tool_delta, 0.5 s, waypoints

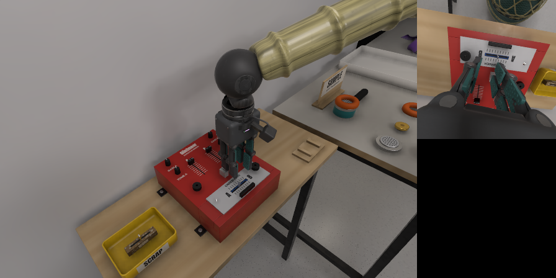R 42 446 425, 0 100 0, -82 0 -57, 30. Camera 564, -4 65 76, 100 6 0

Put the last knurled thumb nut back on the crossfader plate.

R492529501501500373500
